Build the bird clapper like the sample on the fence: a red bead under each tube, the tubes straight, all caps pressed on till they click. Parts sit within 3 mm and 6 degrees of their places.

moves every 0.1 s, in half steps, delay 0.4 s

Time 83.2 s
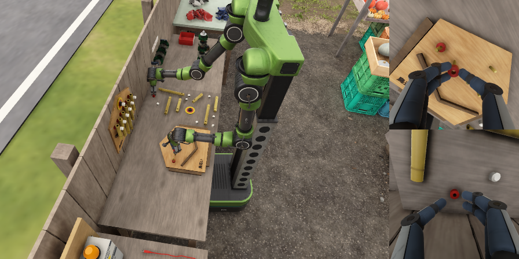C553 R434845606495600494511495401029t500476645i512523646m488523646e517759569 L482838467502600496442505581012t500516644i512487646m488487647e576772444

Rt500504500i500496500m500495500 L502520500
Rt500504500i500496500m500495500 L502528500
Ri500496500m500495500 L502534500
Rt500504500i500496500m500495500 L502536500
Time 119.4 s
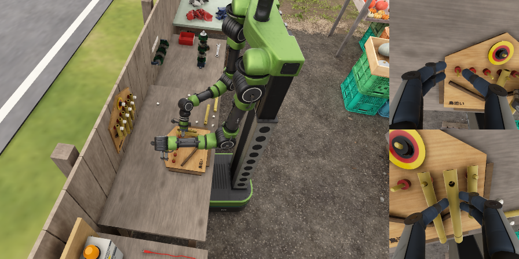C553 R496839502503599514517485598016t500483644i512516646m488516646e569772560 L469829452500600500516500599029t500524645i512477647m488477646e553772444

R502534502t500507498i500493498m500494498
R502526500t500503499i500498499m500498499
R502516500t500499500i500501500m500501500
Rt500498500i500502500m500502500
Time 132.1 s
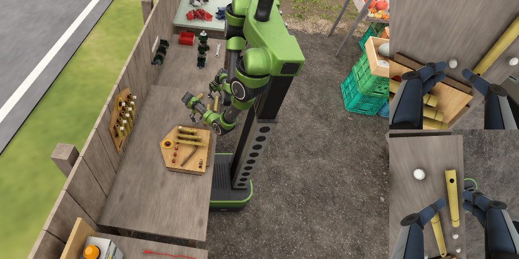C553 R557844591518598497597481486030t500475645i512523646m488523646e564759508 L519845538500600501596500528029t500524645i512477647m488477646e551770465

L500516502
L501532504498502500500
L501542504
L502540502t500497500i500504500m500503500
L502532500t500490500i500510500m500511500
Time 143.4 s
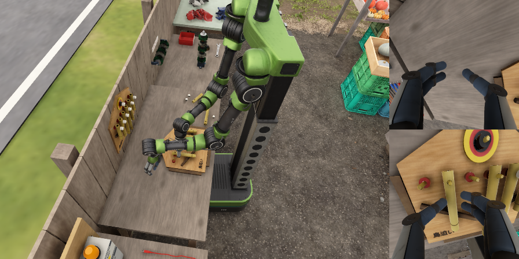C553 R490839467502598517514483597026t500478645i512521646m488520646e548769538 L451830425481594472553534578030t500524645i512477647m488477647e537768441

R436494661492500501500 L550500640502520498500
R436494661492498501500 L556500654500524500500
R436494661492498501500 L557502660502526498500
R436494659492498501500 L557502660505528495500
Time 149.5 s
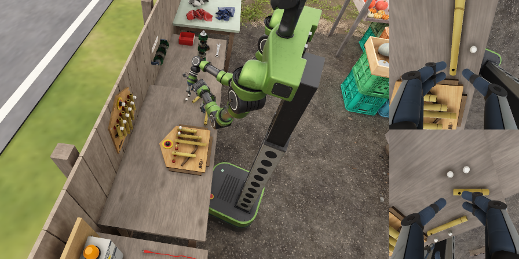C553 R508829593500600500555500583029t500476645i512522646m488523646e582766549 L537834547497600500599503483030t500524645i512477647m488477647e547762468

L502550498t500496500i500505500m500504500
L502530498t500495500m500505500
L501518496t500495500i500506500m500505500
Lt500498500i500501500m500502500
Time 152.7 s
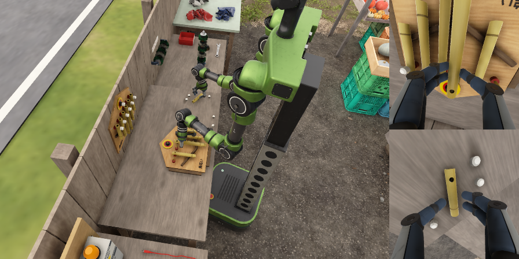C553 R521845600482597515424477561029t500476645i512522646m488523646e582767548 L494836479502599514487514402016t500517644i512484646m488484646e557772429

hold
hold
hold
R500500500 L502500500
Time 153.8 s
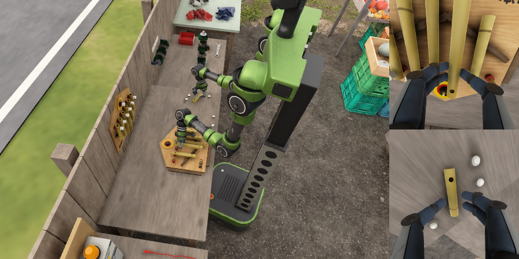C553 R521845600482597515424477561029t500476645i512522646m488523646e582767548 L493838478501600505485505401016t500517645i512484646m488484646e555772431

R494528503480500477500 L502512498
R498526500t500504500i500497500m500497500 L502514498
R502520498i500496500m500496500 L502520498
R504514497t500504500 L504526497
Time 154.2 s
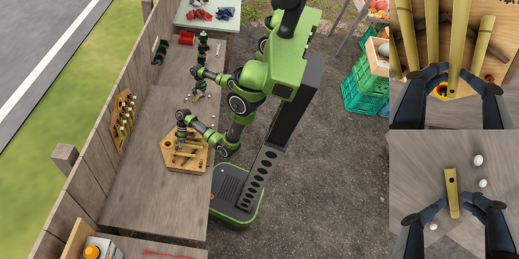C553 R521847600487599510423484562029t500476645i512522646m488523646e578764552 L493839478501600505486505401016t500517645i512484646m488484646e555772431

R504506497t500504500i500496500m500496500 L504534497
Rm500496500 L502534498t500494498i500506498m500506498
Rt500501500i500500501m500500501 L500526500t500498499i500502499m500502499
Rt500505498i500497499m500497499 L500516500t500501500i500499500m500499500
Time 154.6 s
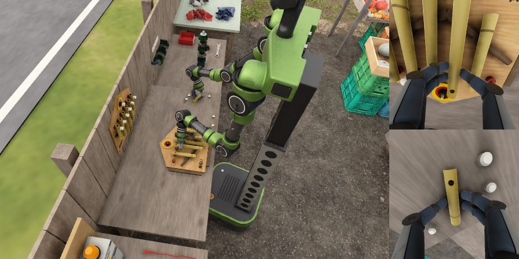C553 R520852601497600502422497563025t500479645i512520646m488521646e567756560 L493841478501600505486505401016t500517645i512484646m488484646e555772431

Rt500510496i500493497m500494497 Lt500502500i500498500m500498500
R500498498t500512496i500491497m500491497 L502500498t500502500i500498500m500498500
R502488498507500509500t500511496i500491497 L502490498510500501500
R503474495517500520500 L501476494518500499500t500503500i500497500m500497500
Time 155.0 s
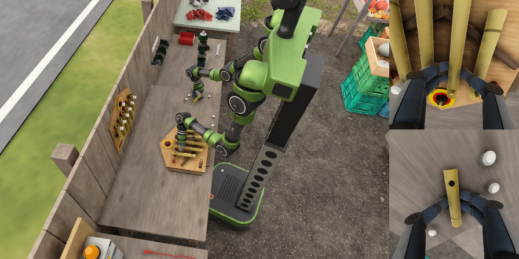C553 R521853601497600502422497563019t500481645i512518646m488518646e567756561 L493847478501600505486505401017t500518645i512484646m488484646e554772432

R507456493527500533500m500491497 L500452486522500497500i500496500m500496500
R507438489535500544500 L498426474522500497500t500503500
R505424477537502545500 L494416456516500498500
R496408446534508538500 L486430415506500499500
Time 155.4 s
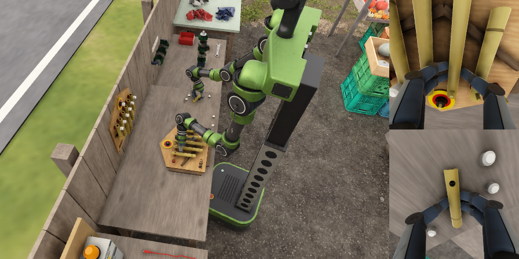C553 R520853601497600502422496563016t500484644i512517646m488517646e567756560 L493847478501600506486506401021t500520645i512482646m488482646e555772432

R485406407526514527500 L478452376490500501500i500499500
R473428368514522516500 L474472346476500503500
R465460343507526507500 L472484334468500505500
R463484329498530500500 L473490328472500504500
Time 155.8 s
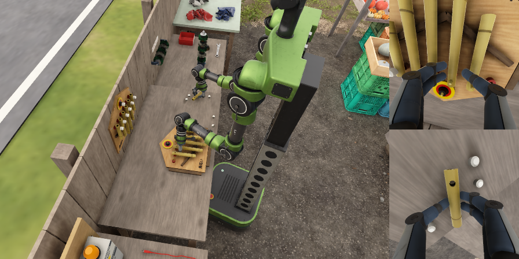C553 R520845600477596518426470560016t500484644i512517646m488517646e585768545 L493838475503598518486518403028t500523645i512478646m488478646e560772427

R463494325493534497500 L471492326
R463498325489536493500 L473492324488500502500
R463500324482538490500 L474492330492500503500
R463500324476540485500 L476494344
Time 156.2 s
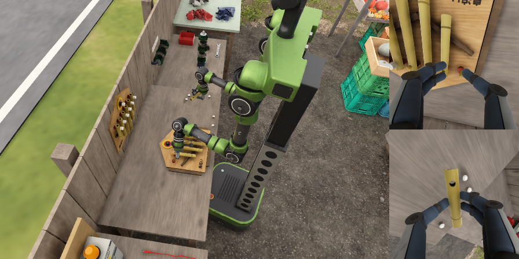C553 R517832583469589532436455563016t500484644i512517646m488517646e598772532 L489831453502599510486510401029t500524645i512477646m488478646e566772423

R463500325465542483500 L481496365494500503500
R461498326457542480500 L485496397
R461498328451542481500 L490498429
R461498328458542486500 L494498460
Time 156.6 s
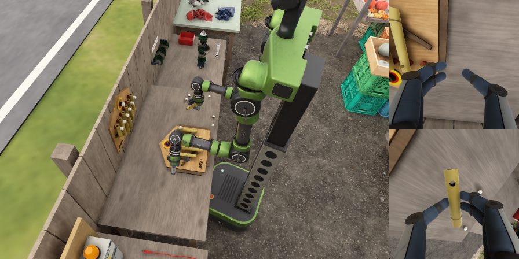C553 R511832555478591534449459576016t500484644i512517646m488517646e598772529 L484830426501600503486503401029t500524645i512477646m488478646e570772424

R463498327468542490500
R465498325481542497500 L501498494
R465498323490542499500
R464498321496540501500
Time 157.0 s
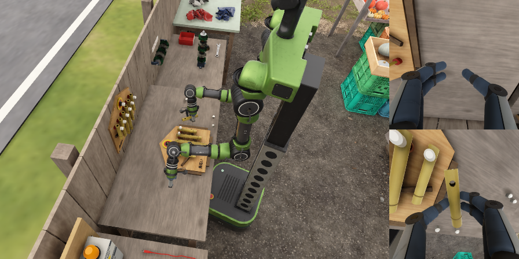C553 R505832527493598518465480592016t500484644i512517646m488517646e589771527 L481829407500600501486501401029t500524645i512477646m488478646e570772427

R464498321498536500500
R462498322498534500500
R463502327498530500500
R468510345498524502500
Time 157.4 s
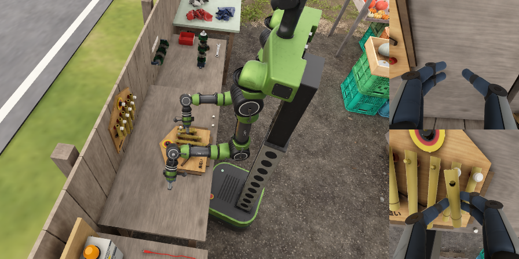C553 R499832499499600506487494599016t500484644i512517646m488517646e583769523 L480829405500600500486500401029t500524645i512477646m488478646e569772427

R475518370498518502500
R483528411498512502500
R490532447
R497524476
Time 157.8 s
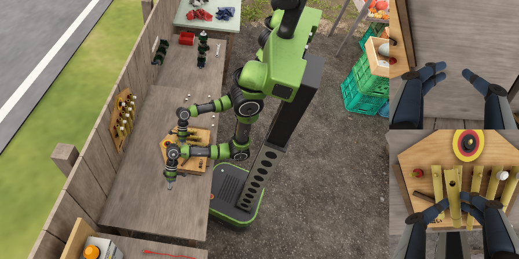C553 R493832471501600506506494600016t500484644i512517646m488517646e575766514 L480829405500600500486500401029t500524645i512477646m488478646e569772427

hold
hold
hold
hold
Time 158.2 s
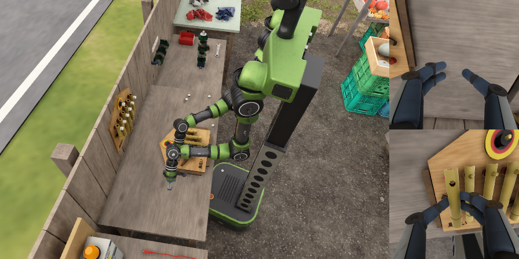C553 R489836454501600506514494599016t500484644i512517646m488517646e567761506 L480830405500600500486500401029t500524645i512477646m488478646e569772427

hold
hold
R503498504 L504496501
hold
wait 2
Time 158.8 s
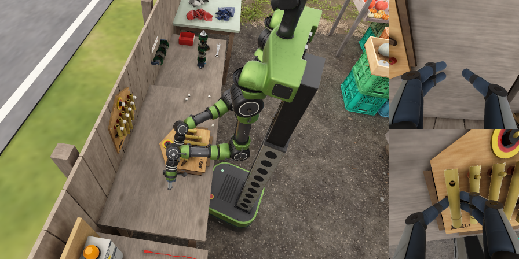C553 R489838453501600506515494599016t500484644i512517646m488517646e566760505 L480829405500600500486500401029t500524645i512477646m488478646e569772427

L502498502
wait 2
R502500500500502500500
R502502498
R502506498500504500500
R502508498
R502510500
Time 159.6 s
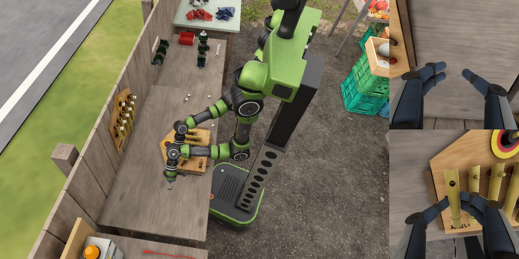C553 R489838453501600506515494599016t500484644i512517646m488517646e566761506 L480829405500600500486500401029t500524645i512477646m488478646e569772427

R502512500
R502518502
R502526502
R502532502
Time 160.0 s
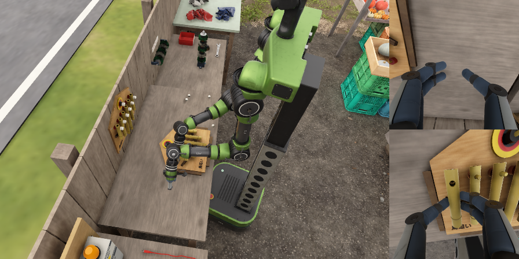C553 R489839453501600506516494599016t500484644i512517646m488517646e566760505 L480829405500600500486500401029t500524645i512477646m488478646e569772427

R502534502t500508497m500492497
R502528500t500504499i500496499m500496499
R504518501t500499500i500501500m500501500
Rt500498500i500502500m500502500
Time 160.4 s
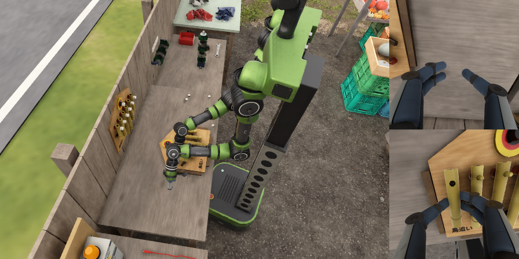C553 R489842453501600506516494598016t500484644i512517646m488517646e565760505 L480829405500600500486500401029t500524645i512477646m488478646e569772427

R502500502i500502500m500502500
R502484502
R502462502t500499500i500501500m500501500
R509434519t500498500i500502500m500502500 L508500513500496500500
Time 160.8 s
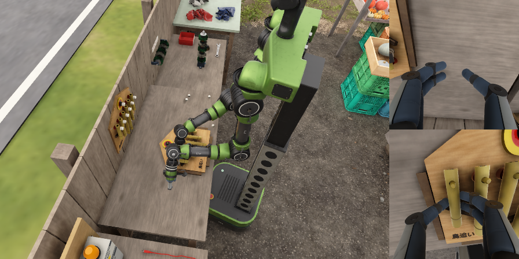C553 R489847453501600506517494598018t500483645i512517646m488518646e563758504 L480829405500600500486500401029t500524645i512477646m488478646e569772427

R521412546t500496500i500503500m500502500 L519500532500492500500
R535420588500502500500m500502500 L536500568506482499500
R550446624t500497500m500502500 L553500602514472500500
R560474651498504500500t500498501 L565500628528462500500
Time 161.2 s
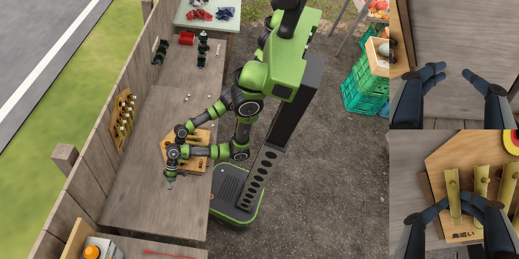C553 R489845453501600505517494598021t500481645i512519646m488520646e564759504 L480829405500600500486500401029t500524645i512477646m488478646e569772427

R564490663498504500500i500501500 L573500641541452502500
R564496667498506500500 L578502647549444505500
R564500667500506500500 L580502650552438509500
R564500665500506500500 L580502652546434512500
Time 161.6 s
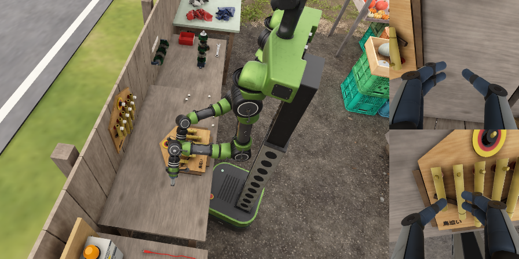C553 R493833463501600505517495598027t500478645i512522646m488522646e575765512 L484830413500600503494503400029t500524645i512477646m488478646e572772426

R564500665500506498500 L583502654538430511500
R564500665500506498500 L581502656525426508500
R564500667500506500500 L581502656515422504500
R564500667500506500500 L581502656508420501500
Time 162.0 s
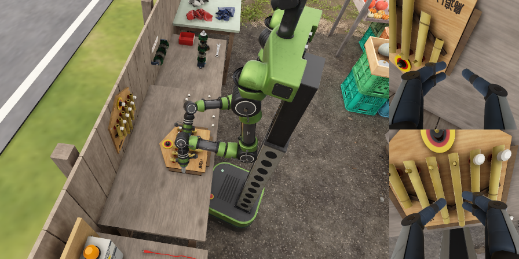C553 R501832486500600504520496598029t500476645i512523646m488523646e590771523 L494830434494597522517522404029t500524645i512477646m488478646e581770422

R562500665500506500500 L581502656504418499500
R562502665500506500500 L583502658502418498500
R562502665500506500500 L583502660499418494500
R562502667500506500500 L584502662498418484500
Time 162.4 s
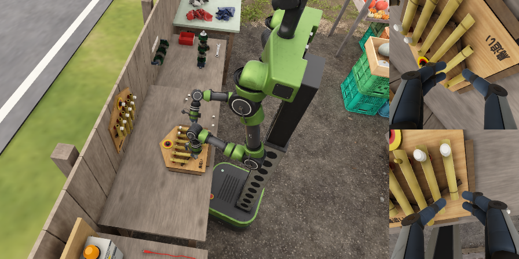C553 R513832516501600502523497597029t500476646i512523646m488523646e602772527 L507830462474591533553542426029t500524645i512477646m488478646e585768410

R564500667502506498500 L582502662496420472500
R562500665510506497500 L578500661496422458500
R562500665519506493500 L576498661497424448500
R562502663525506492500 L573498659502428445500
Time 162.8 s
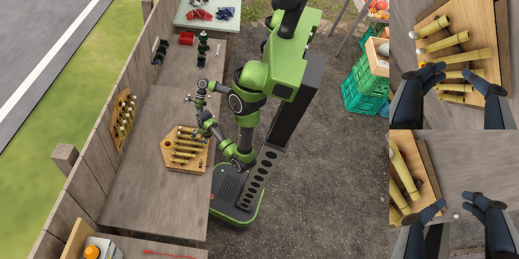C553 R522832543500600501527499596029t500476646i512523646m488523646e607772526 L519831487462590518580543457029t500524645i512477646m488478646e570770409

R562504663523506491500 L573498657506432447500
R559520657515504494500 L573506655508436460500
R555542648508504497500 L572514653507440475500
R545556615494502501500 L566534636504448487500
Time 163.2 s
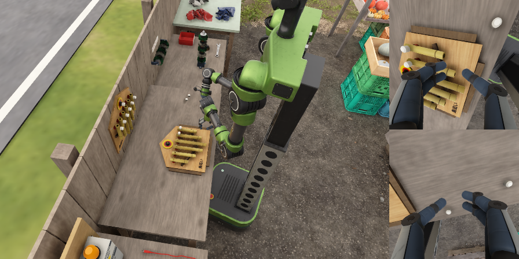C553 R532832569501600504530496595029t500476646i512523646m488523646e604772529 L532832512474597501596526495029t500524645i512477646m488478646e558772431

R531558576483502507500 L554552611505458495500
R516546540479502507500 L537560576504470497500
R506532515481502507500 L520556542504480499500
R502516502487500506500 L507540517
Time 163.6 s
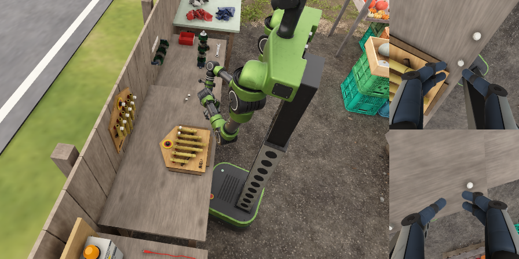C553 R541835595504599513532486594029t500476646i512523646m488523646e599771537 L544833537497600498595503531029t500524645i512477646m488478646e553769450

L501522504
R502500498498500502500
hold
hold
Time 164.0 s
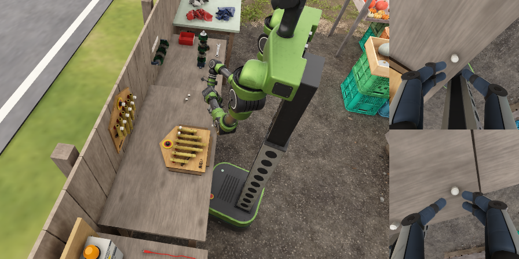C553 R545843605501600503534497594029t500476646i512523646m488523646e595769547 L551842552500600498587501549029t500524645i512477646m488478646e553766461

hold
hold
hold
R499498494
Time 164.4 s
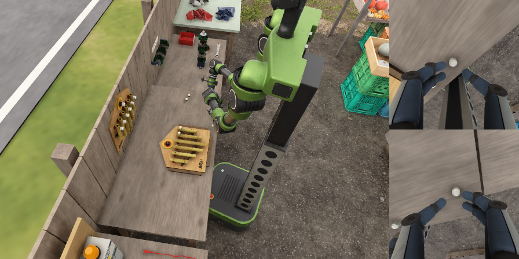C553 R545844605500600500533500594029t500476646i512523646m488523646e594769549 L551845552500600499586500550029t500524645i512477646m488478646e553765462

L499498496
hold
hold
hold
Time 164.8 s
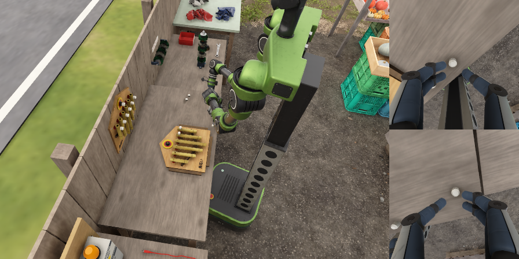C553 R545845605500600500534500594029t500476646i512523646m488523646e594769549 L551845553500600500586500551029t500524645i512477646m488478646e553765462

L500516500
L498532502
L499542504
R500498498 L498540502t500497500i500504500m500503500
L500532500t500490500i500511500m500510500
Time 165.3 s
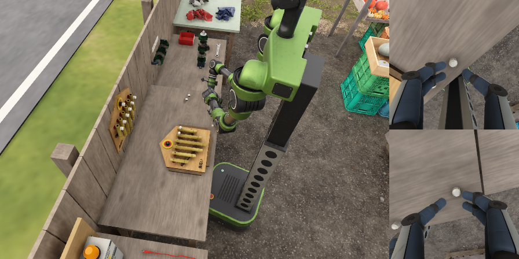C553 R545845605500600500534500594029t500476646i512523646m488523646e594769548 L551845552500600500586500551029t500524645i512477646m488478646e553765462

L500520498t500496499i500504499m500503499
L500510498t500499500i500502500m500501500
Lt500497500i500504500m500504500
Lt500497501i500504501m500503501
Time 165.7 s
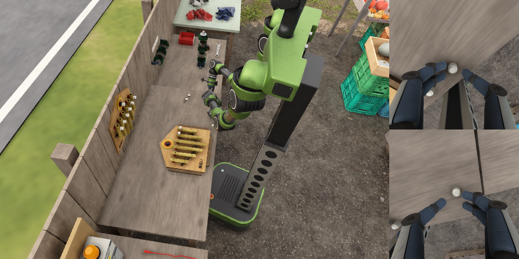C553 R545845605500600500534500594029t500476646i512523646m488523646e594769548 L551851553500600499586500550026t500522645i512479646m488479646e552764465

Lm500504501
Lt500499500i500502500m500501500
Lt500492496i500507497m500506497
Lt500486493i500512495m500511495
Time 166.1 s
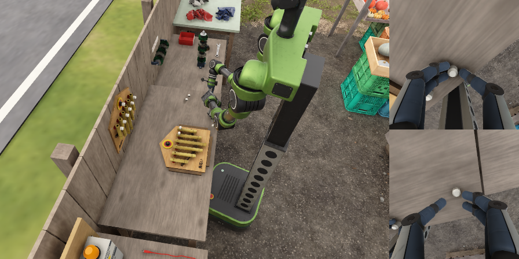C553 R545845605500600500534500594029t500476646i512523646m488523646e594769548 L551853553500600500586500550015t500517645i512485647m488484646e552763467

L502496498t500487494
L502478498t500488495
L499454494500498502500t500487495i500513495m500511496
L492416485500496502500
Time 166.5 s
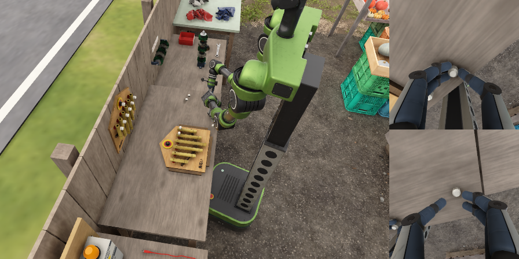C553 R545845605500600500534500594029t500476646i512523646m488523646e594769548 L551853553500600500586500551010t500514644i512487646m488487646e552763467

L479390469500490502500
L454394434500482500500
L431420401500472500500t500488495m500510496
L413454373498464500500
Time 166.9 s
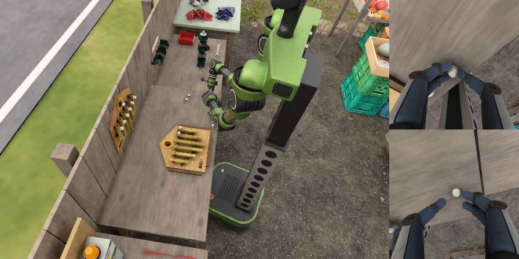C553 R545845605500600500534500594029t500476646i512523646m488523646e594769548 L551849553500600500586500551008t500513643i512488646m488488645e552764465

L406478362498458502500
L403492358496454503500
L403498360496452503500t500489496i500512495m500509497
L406500364496450503500
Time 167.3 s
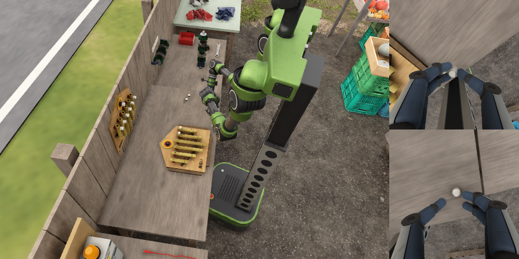C553 R545845605500600500534500594029t500476646i512523646m488523646e594769548 L543834543500600500580500560008t500513644i512488646m488488645e553769452

L406500368496448503500
L409500370496448503500i500511495
L409500370496448503500
L409500370496450503500
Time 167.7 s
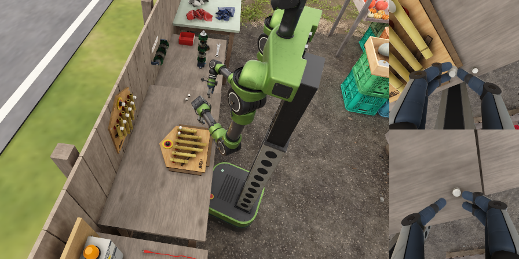C553 R545845604500600500534500594029t500476646i512523646m488523646e594769549 L527832521499600499563501578008t500513644i512488646m488488646e556772433

L406500368496450503500t500490496i500510496m500508497
L404500364496450503500
L401500361496450503500
L399502357496454503500t500491496
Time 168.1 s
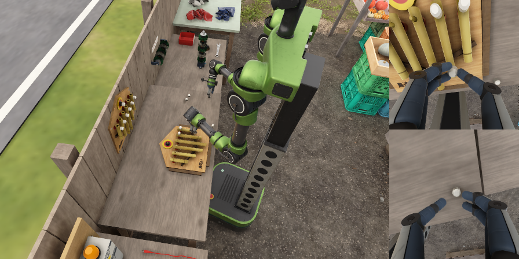C553 R545845604500600500534500594029t500476646i512523646m488523646e594769549 L513832501499600497539503592008t500513644i512488646m488488646e563772423

L401502359496458503500
L409510370496466501500
L423520388496472501500
L446530421
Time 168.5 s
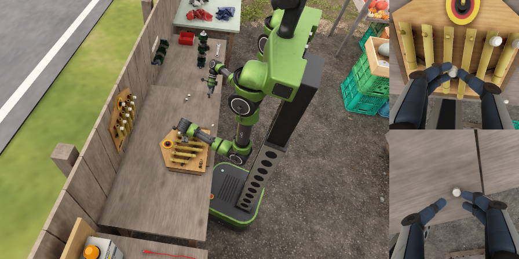C553 R545845604500600500534500594029t500476646i512523646m488523646e594769549 L497832479500600496512504599008t500513644i512488646m488488646e569772420

L467534450t500489496
L484528476
L494516489498498502500
hold
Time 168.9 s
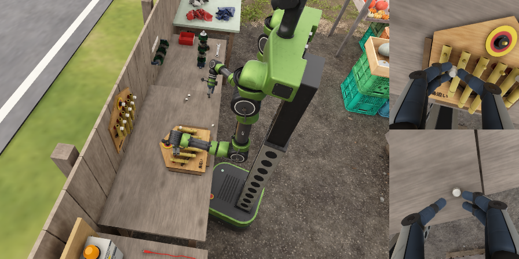C553 R545845604500600500534500594029t500476646i512523646m488523646e594769549 L483834460501600495493505600008t500513644i512488646m488488646e568772424

hold
hold
R498516502 L500502498
R497532507 L500506498t500490496
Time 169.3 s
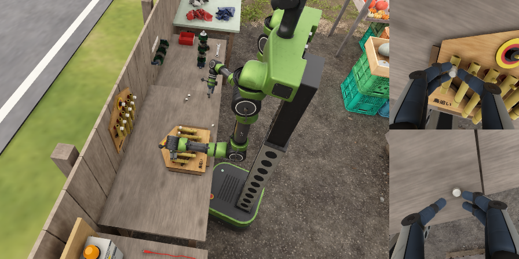C553 R545845604500600500534500594029t500476646i512523646m488523646e594769549 L480838455501600494491506599008t500513644i512488646m488488646e566772425

R497542507 L500508498
R499542504t500504500i500497500m500497500 L500510500
R500530502t500511500i500489500m500489500 L500512500
R502520500t500506498i500496499m500496499 L500512500t500493498i500508497m500506498
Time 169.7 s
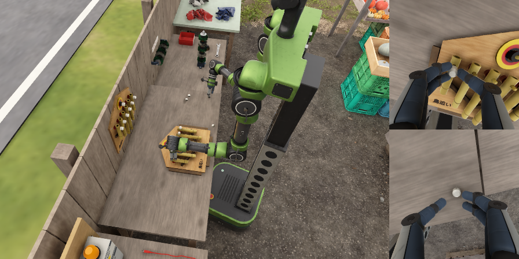C553 R545846605500600500534500594029t500476646i512523646m488523646e594769549 L480838455500600494490506599008t500513644i512488646m488488646e566772425

R502510498t500502500i500498500m500499500 L502510498t500498499i500503499m500502499
Rt500501500i500498500m500498500 L500508498t500501500i500499500m500499500
Rt500509497i500493498m500493498 L500504498t500502500i500498500m500498500
Rt500518492i500486495m500486495 L500500498t500503500i500497500m500497500
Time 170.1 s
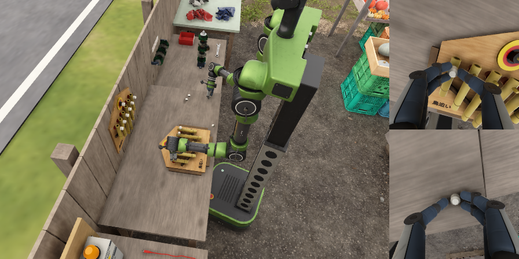C553 R544852606500600500533500594018t500482646i512518646m488517646e592768552 L480840455500600494490506599008t500513644i512488646m488488646e566772425

Rt500521489i500484493m500484493 L502492498t500503500i500496500m500496500
Rt500517492i500484494 L502486498
Ri500484493 L502476498506500499500i500496500m500497500
R502496498 L501470496512500500500t500498501i500504500m500503500
